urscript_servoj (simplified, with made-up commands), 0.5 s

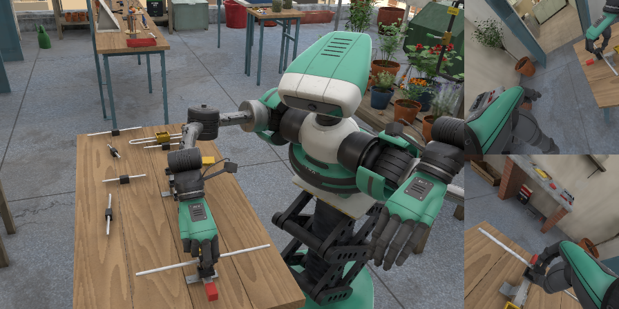R joints 117 11 -83 61 105 -66 -19, 643 85 111, 0 0 -100, 37 93 0, 13, tips 16 34 124, 24 62 125, 7 61 125, -10 43 56, -22 42 51. L joints 151 87 -85 111 94 -99 24, 451 391 263, 0 0 -100, -100 0 0, 96, tips 15 12 123, 21 -106 124, 4 -106 125, -13 -107 122, -28 -104 102. Torso joints 102. Base. Camera 1040 599 758, -58 -64 -51, -75 66 3
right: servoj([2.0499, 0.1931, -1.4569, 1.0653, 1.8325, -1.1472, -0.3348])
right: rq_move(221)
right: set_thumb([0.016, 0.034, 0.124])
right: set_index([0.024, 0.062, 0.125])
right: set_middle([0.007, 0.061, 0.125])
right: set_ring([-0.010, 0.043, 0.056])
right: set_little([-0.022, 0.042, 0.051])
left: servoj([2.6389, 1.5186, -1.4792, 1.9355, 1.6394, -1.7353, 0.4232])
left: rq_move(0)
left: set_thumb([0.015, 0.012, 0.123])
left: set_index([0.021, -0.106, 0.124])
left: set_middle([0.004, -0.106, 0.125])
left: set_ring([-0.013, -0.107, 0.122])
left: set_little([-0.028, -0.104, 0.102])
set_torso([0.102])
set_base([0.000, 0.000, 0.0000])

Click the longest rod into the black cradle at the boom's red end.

right: servoj([2.0103, 0.2114, -1.4663, 1.0999, 1.8064, -1.1135, -0.3306])
right: rq_move(255)
right: set_thumb([0.018, 0.054, 0.117])
right: set_index([0.023, 0.052, 0.122])
right: set_middle([0.005, 0.051, 0.121])
right: set_ring([-0.011, 0.042, 0.056])
right: set_little([-0.022, 0.042, 0.050])
set_base([0.000, 0.000, 0.0003])
